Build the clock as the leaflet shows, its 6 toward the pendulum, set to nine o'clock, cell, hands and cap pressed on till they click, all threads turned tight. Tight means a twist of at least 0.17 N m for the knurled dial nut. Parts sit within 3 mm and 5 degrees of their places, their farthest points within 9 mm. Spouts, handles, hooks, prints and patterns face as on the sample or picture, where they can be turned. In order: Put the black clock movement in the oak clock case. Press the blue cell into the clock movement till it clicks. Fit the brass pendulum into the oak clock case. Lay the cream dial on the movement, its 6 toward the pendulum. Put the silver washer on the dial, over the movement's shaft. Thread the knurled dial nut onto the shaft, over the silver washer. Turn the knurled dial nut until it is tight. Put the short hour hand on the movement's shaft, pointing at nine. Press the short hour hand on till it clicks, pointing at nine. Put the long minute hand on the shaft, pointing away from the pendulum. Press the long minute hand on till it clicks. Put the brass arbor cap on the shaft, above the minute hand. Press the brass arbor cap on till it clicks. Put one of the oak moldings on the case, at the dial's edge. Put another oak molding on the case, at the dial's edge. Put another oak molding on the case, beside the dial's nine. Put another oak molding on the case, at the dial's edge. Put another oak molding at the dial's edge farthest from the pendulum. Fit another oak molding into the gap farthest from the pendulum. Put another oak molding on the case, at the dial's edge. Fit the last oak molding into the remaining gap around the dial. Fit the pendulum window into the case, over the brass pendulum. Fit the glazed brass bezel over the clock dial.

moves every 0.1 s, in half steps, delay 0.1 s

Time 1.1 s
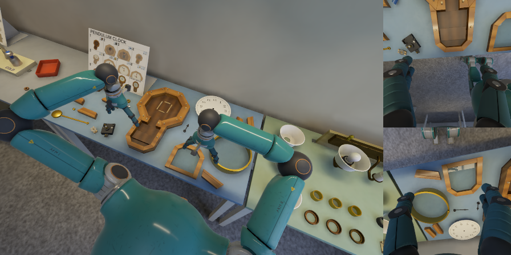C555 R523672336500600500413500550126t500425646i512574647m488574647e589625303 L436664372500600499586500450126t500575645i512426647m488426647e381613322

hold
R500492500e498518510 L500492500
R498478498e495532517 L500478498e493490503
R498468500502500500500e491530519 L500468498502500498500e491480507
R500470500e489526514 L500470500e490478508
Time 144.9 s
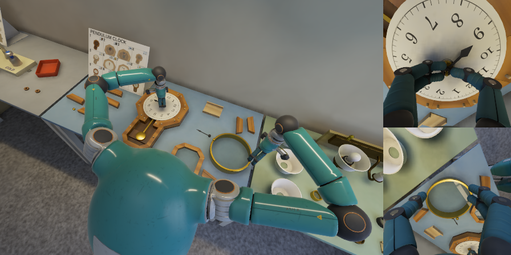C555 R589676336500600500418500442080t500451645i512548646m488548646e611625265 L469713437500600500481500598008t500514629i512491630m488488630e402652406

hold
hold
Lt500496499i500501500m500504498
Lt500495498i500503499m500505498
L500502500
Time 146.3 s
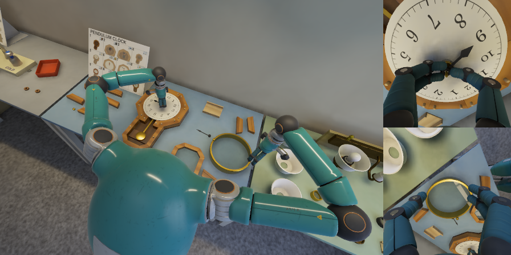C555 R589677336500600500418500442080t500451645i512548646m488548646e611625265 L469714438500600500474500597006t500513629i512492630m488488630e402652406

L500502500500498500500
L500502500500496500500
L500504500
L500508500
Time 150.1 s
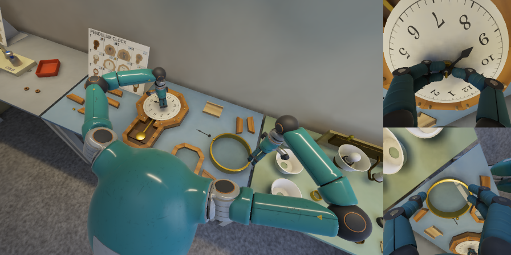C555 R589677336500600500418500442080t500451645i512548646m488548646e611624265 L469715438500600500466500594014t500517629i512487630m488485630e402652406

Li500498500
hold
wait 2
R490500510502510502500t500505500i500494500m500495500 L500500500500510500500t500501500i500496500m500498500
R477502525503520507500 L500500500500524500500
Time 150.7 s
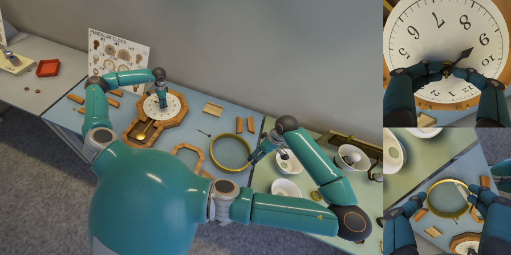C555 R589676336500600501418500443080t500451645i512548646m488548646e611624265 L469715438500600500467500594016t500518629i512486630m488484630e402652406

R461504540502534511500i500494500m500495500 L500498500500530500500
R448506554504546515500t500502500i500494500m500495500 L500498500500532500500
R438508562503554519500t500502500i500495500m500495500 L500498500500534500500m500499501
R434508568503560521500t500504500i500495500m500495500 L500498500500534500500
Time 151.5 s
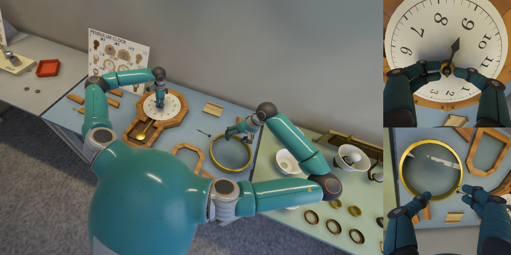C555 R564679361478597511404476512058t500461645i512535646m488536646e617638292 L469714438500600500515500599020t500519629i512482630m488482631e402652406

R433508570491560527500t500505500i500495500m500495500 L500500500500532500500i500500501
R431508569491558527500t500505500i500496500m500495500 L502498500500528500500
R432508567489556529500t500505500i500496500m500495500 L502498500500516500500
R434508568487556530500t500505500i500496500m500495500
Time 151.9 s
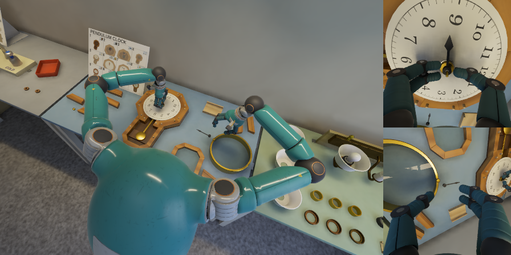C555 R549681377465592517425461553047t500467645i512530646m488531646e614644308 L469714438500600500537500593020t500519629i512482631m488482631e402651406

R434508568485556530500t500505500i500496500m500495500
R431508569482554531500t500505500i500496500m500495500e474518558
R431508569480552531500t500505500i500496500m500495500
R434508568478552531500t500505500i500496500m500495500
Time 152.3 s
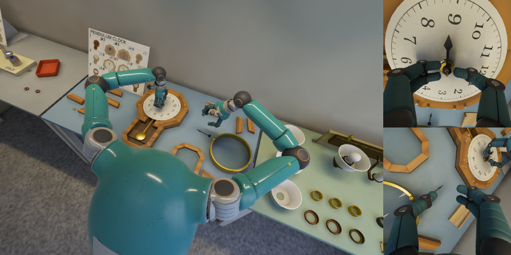C555 R533682392452585523463457582036t500473645i512526646m488525646e609649322 L469714438500600500537500593020t500519629i512482631m488482631e402651406

R434508568478550535500t500505500i500496500m500495500
R433508570476550534500t500505500i500496500m500495500
R431510569474548534500t500505500i500496500m500495500
R431508569473546536500t500505500i500496500m500495500e457522549
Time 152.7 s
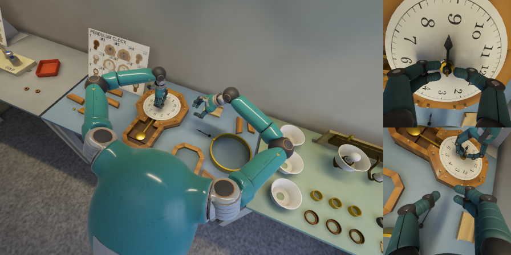C555 R518684407441576528506470595024t500479645i512521646m488519646e601654334 L469714437500600500537500593020t500519629i512482631m488482631e402651406

R434510566473542536500t500505500i500496500m500495500e456522545
R435514562474538532500t500505500i500496500m500495500
R442524551482528523500t500505500i500496500m500495500
R449532536489516514500t500505500i500496500m500495500
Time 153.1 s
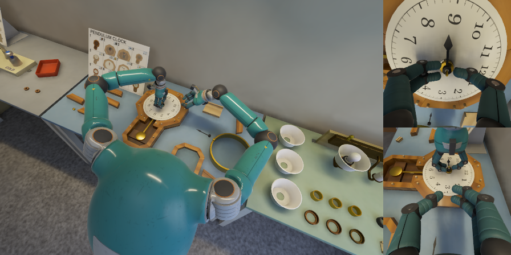C555 R503686422432566532539495592013t500485645i512517646m488514646e590659345 L469713438500600500537500593020t500519629i512482631m488482631e402651406

R461532524495508507500t500505500i500496500m500495500
R473528516t500505500i500496500m500495500
R487516506t500505500i500496500m500495500
R496506501t500505500i500496500m500495500
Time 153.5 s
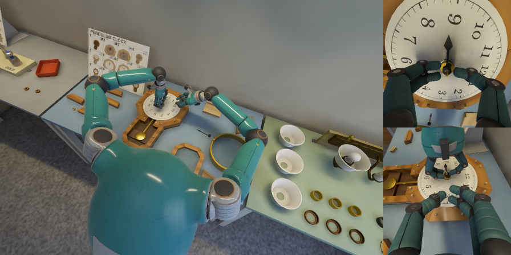C555 R496693426431564533544501590002t500491645i512512646m488508647e583664349 L469714438500600500537500593020t500519629i512482631m488482631e402651406

Ri500496500
Ri500496500
R498500500i500496500
R489506504i500498500
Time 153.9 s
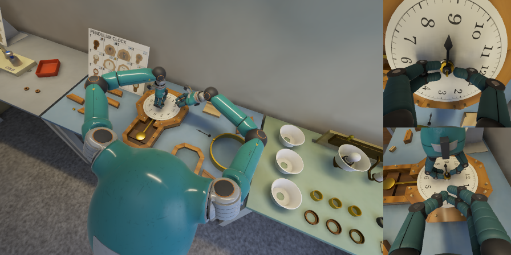C555 R495693427431564533544500590000t500494646i512507646m488505647e582664350 L469714438500600500537500593020t500519629i512482631m488482631e402651406

R478514510t500504498i500499499m500497498 L498500500
R469520515
R467524515m500497499
R469526513t500503499
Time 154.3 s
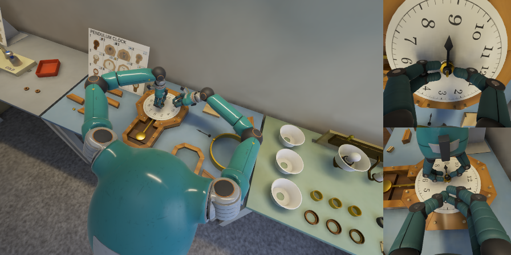C555 R489697429431564533544500590000t500495645i512507646m488504646e577667353 L469714437500600500537500593020t500519629i512482631m488482631e402651406

R474528512
R480524509i500499500e482506509
R487520506e489502506
R491516505
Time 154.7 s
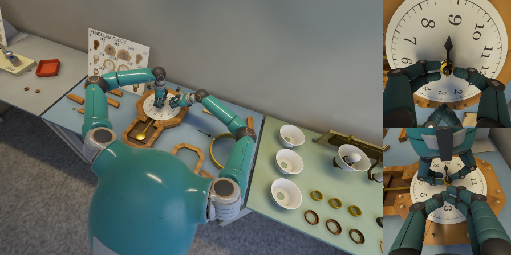C555 R485702431431564533544500590000t500496645i512507646m488504647e573668355 L469714437500600500537500593020t500519629i512482631m488482631e402651406

R491514503 Lt500496501i500505500m500504500
R493516503 Lt500495501m500505500
R493516503 Lt500495500i500506500m500505500
R495516503 Lt500499500i500506500m500505500
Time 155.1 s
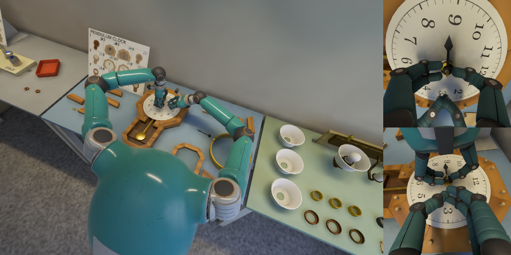C555 R483706432431564533544500590000t500496645i512507646m488504647e571670355 L469714438500600500537500593012t500516630i512487631m488486631e402651406

R495516503 Lt500502500i500506500m500505500
R496518501 Li500506500m500505500
R496518501 Lt500501499i500506499m500501499
R496518501 Lt500497499i500501499m500501499
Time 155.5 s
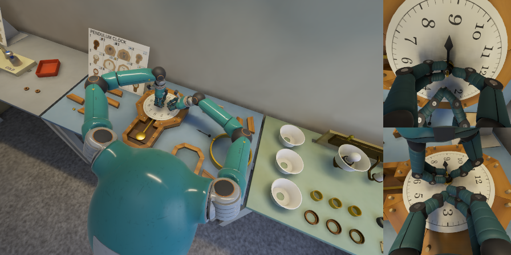C555 R482709432431564533544500590000t500496645i512507646m488504647e569672355 L469713437500600500537500593009t500517630i512493631m488490631e402651406

R496516501 Lm500501499
Lt500496499i500500499m500503499
R498512500
hold
hold
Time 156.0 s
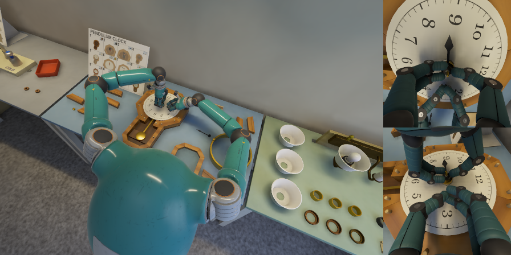C555 R482710433431564534544500590000t500496645i512507646m488503646e569673355 L469713437500600500537500593007t500515629i512493630m488490631e402651406

R498512498 Lt500496498i500502499
Lt500495497i500503498m500505497
L502502500t500494497i500504498
Lm500506497
Rt500502499m500499500 L500498500
Lt500493497m500507497
hold
Lm500507496
Rt500502499
hold
hold
L500498500
hold
hold
L500496500
Rt500502499
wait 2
Rm500500501 L500496500
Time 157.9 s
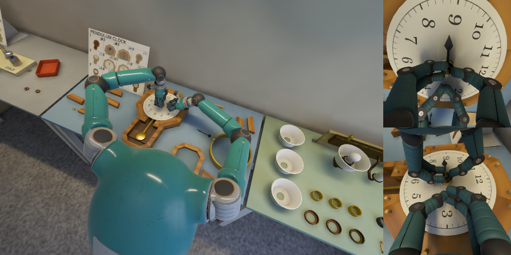C555 R482710433431564534544500590000t500495645i512506646m488503645e569673355 L469713437500600500537500593006t500514630i512494630m488490632e402651406

L500494500
Li500503499m500508495
hold
hold
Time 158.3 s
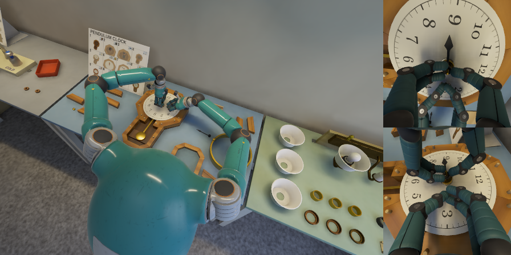C555 R482710433431564534544500590000t500495645i512506646m488503646e569673355 L469712437500600500537500593005t500514630i512494630m488489632e402651406

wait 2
L500502502
hold
Rt500501499
hold
L500502500m500509494
Rt500502499 L500502500500502500500
L500502502500510500500
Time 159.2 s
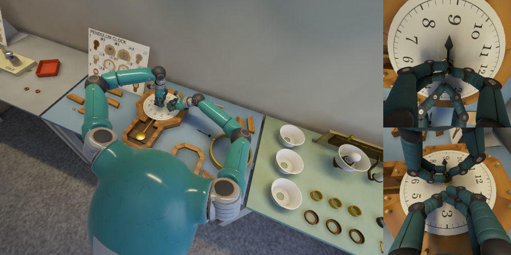C555 R482710433431564534544500590000t500494645i512506646m488503645e569673355 L469713437500600500537500593005t500514630i512494630m488490632e402651406

L500500502500516500500
L500494500500512500500t500495497i500502499m500508494
L500490500
L500492502
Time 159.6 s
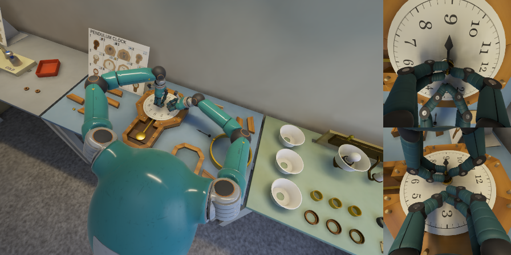C555 R482710433431564534544500590000t500494645i512506646m488503645e569673355 L469712437500600500545500589005t500514630i512494630m488490632e402651406

Li500501500
hold
hold
L500506500t500495498
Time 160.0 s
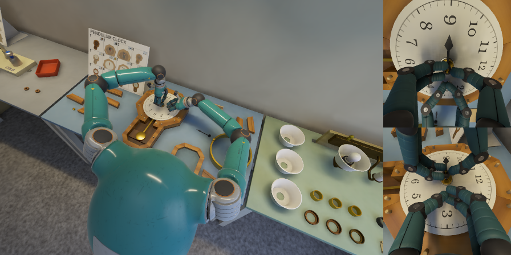C555 R482710433431564534544500590000t500494645i512506646m488503645e569673355 L469711437500600500545500589006t500514629i512494630m488489631e402650406

L500510500
L500512500
L500512502
hold
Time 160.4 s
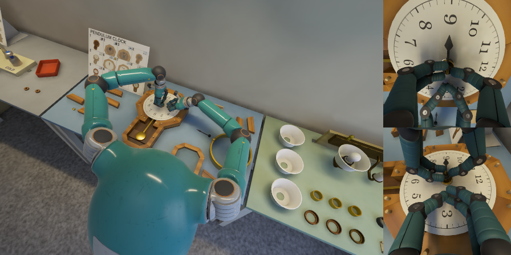C555 R482710433431564534544500590000t500494645i512506646m488503645e569673355 L469712437500600500545500589006t500514630i512494631m488489631e402651406

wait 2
L500506500t500494497i500502500m500509494
L500508500
L500510500
L500512502
hold
L500512500
hold
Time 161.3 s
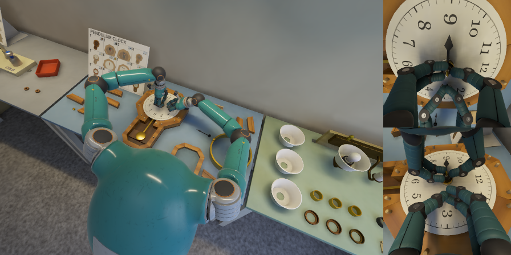C555 R482710433431564534544500590000t500495645i512506646m488503646e569673355 L469713437500600501545499589006t500514629i512494630m488489631e402652406

hold
L500508500t500495498i500501501m500508495
L500502500t500496498i500500501m500507495
L500502502498488500500t500496499m500507496
L500502502500476500500t500497499m500506496
L500502500500480500500i500499501
hold
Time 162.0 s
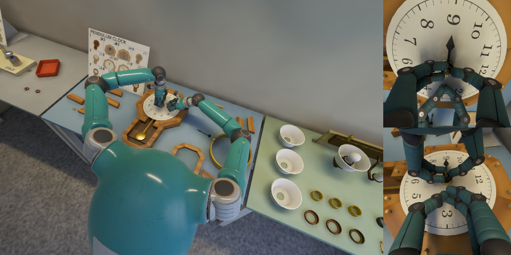C555 R482710433431564534544500590000t500495645i512506646m488503646e569673355 L469713437500600500535499594005t500514630i512494630m488489631e402652406

Lm500506497
hold
Lt500498499i500499501m500504498
Lt500499500i500500501m500501499
Lt500501500i500499500m500499500
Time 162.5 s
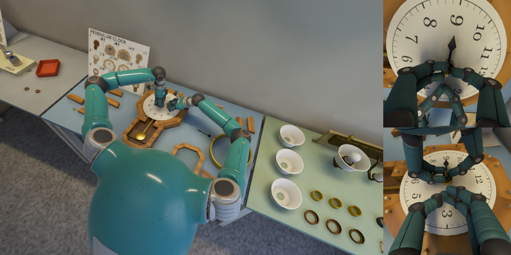C555 R482710433431564534544500590000t500495645i512506646m488503646e569673355 L469713437500600500534500594006t500514630i512494630m488489631e402652406

Lt500502500i500498500m500498500
Lt500504500i500496500m500496500
Lt500505500i500494500m500495500
Lt500506500i500488501m500495500
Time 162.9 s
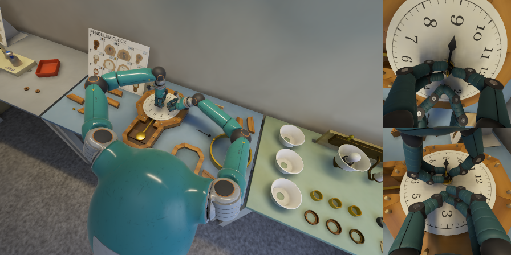C555 R482710433431564534544500590000t500495645i512506646m488503646e569673355 L469713437500600500534500594011t500517630i512492630m488487631e402652406

Lt500502500i500491501
Lt500499500
hold
hold
hold
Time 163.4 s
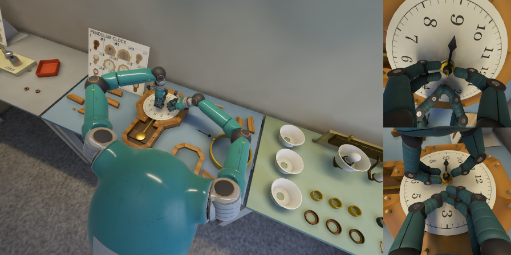C555 R482710433431564534544500590000t500495645i512506646m488503646e569673355 L469713437500600500534500594019t500519630i512482631m488482631e402652406

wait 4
R503500496
R505488495
R509476495
R513466494m500499499
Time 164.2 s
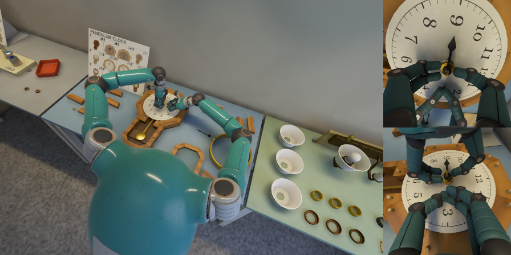C555 R483709432431564533544500590000t500495645i512506646m488504647e570672355 L469714438500600500534500594019t500519630i512482631m488482631e402652406

R518464491
R522464490
R533458485
R546452480e544470481
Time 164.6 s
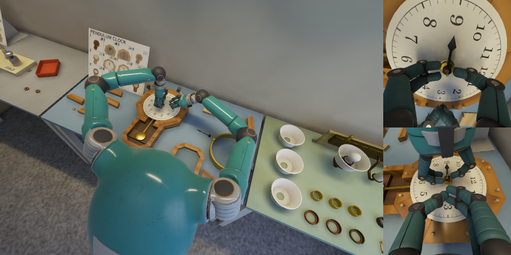C555 R488699430431564534544500590000t500495645i512506646m488504646e576668353 L469713437500600500534500594019t500519630i512482631m488482631e402652406

R553450473502498498500t500502500m500498500
R556452467503496496500 L500500500
R560462458506490491500t500503500 L500490500
R566468448509484483500t500503499 L500476500
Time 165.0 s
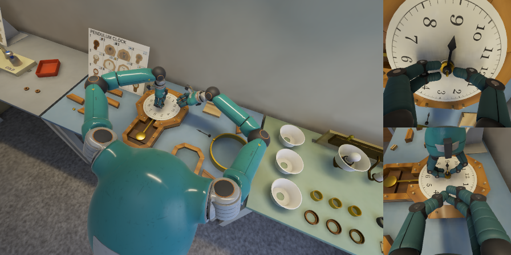C555 R501689422432566533541496591000t500495645i512506646m488504647e588661346 L469713437500600500534500594019t500519630i512482631m488482631e402651406

R574478434515474474500 L502466498
R580484423518466467500m500498499e558462445 L507468495t500501500i500499500m500499500
R581490417518464465500e557460439 L532482479500504500500
R581488417518462465500e551462438 L562500460500506500500
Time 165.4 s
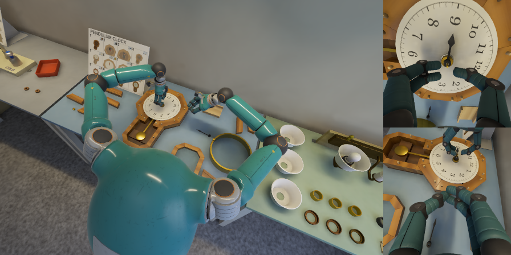C555 R516685408441575529521479596000t500496645i512506646m488504647e597656338 L471706437501600500534500594020t500519630i512482631m488482631e402649406

R583490419514460466500e545468437 L582512447500508502500
R583488419514458466500e540468434 L594514439500508500500
R583488417512456468500e537468429 L598514438500508500500
R581488417510456467500e533468427 L598516436500510500500
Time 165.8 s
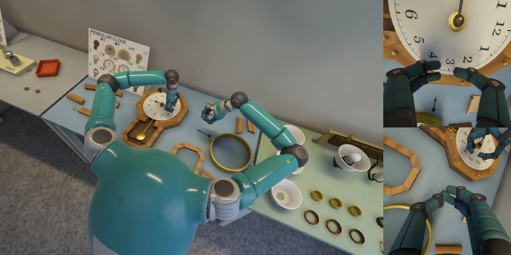C555 R536683388455587522480466592000t500496645i512506646m488504647e610647319 L492709423500600500540500592021t500520630i512481631m488482631e418652410

R583490417507456469500e527468426 L598516436500510500500
R583488419507454471500 L596514437500508500500
R583488419505452470500 L598514436500508500500
R581488419503454470500 L596514435500510498500
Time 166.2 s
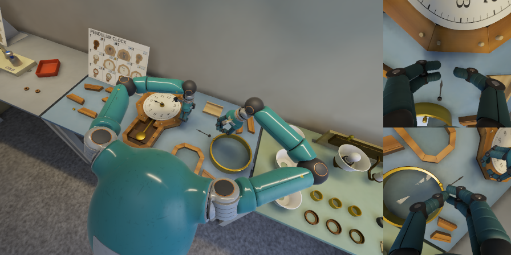C555 R555680369470594515443470577000t500496645i512506646m488504647e615640302 L513712409499600500546500589021t500520630i512481631m488482631e439655410

R583490417501452472500 L598514436500510498500
R581490417499452473500 L596514437500508500500
R581490419498452475500 L589512440500508500500
R581488421496452477500 L578510449500508498500
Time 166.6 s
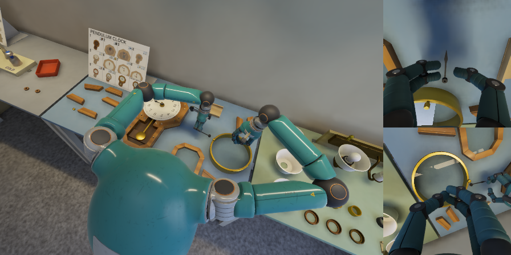C555 R573678351486599507415484551000t500496645i512506646m488504647e616632282 L534715396499600500552501585021t500520630i512481631m488482631e460657403

R573490427494456479500 L557508463500506498500
R562492438493462481500 L537506476
R545494453494470487500 L518504487
R529496471497480491500
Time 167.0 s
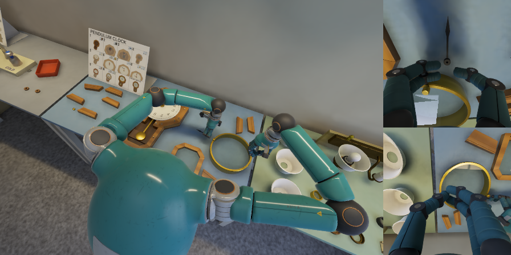C555 R586676338498600502404497527000t500496645i512506646m488504647e613626269 L543717390500600500554500584021t500520630i512481631m488482631e469657399

R515498486499490496500
R505500497 L500500502500502500500
hold
L500500500500500500500
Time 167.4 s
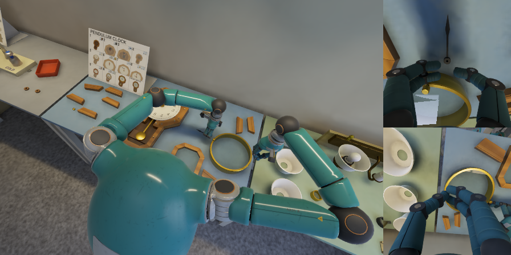C555 R589676335500600501402500521000t500496645i512506646m488504647e611623264 L543717390500600500555500583021t500520630i512481631m488482631e469658399

hold
hold
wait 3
L498514502500498500500
L497528504500496500500
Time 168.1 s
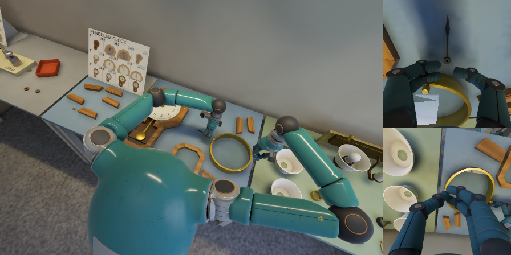C555 R589676335500600500402500521000t500496645i512506646m488504647e611623264 L543717390500600500555500584021t500520630i512481631m488482631e469657399

L498532502500496500500
L498528502500496500500
L500526502
L500522500
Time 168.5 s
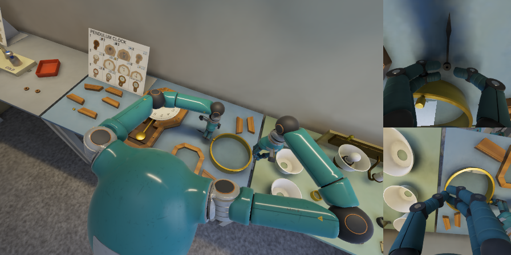C555 R589676335500600501402500521000t500496645i512506646m488504647e611623264 L543724390500600500552500585021t500520630i512481631m488482631e469662398

L500520500
L500518500
L500512500
hold
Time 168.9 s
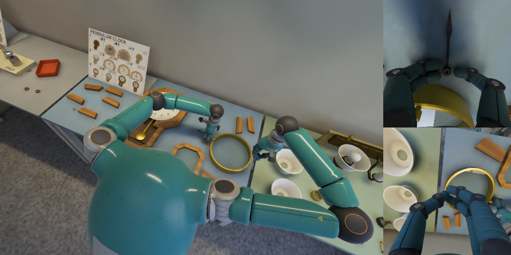C555 R589676335500600501402500521000t500496645i512506646m488504647e611623264 L543727390500600500552500585021t500520630i512482630m488482630e469663398

Lm500499500
Lt500495500i500504500m500504500
Li500505500
Lt500495500m500504500
Lt500497500i500505500m500504500
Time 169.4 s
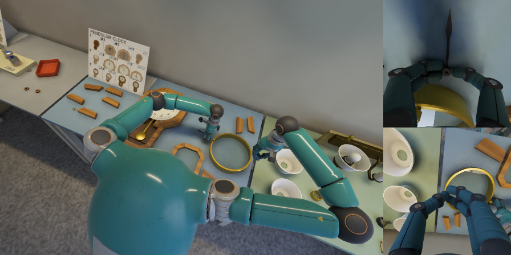C555 R589676335500600500402500521000t500496645i512506646m488504647e611623264 L543727390500600500552500585013t500515629i512486630m488485630e469663398

Li500504501m500504501
Lt500497501i500504501m500504501
Lt500502500i500504500m500499500
Li500505500
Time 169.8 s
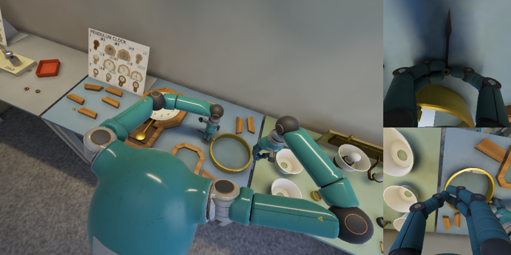C555 R589676335500600501402500521000t500496645i512506646m488504647e611623264 L543727390500600500552500585008t500514630i512489631m488487631e469663398

Lt500499499i500501499m500502499
Lt500497499i500499500
hold
hold
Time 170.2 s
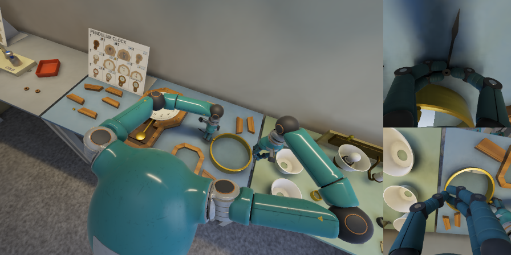C555 R589676335500600501402500521000t500496645i512506646m488504647e611623264 L543727390500600500552500585008t500514629i512491630m488487630e469663398

hold
L500496500
L500488500
L500482500
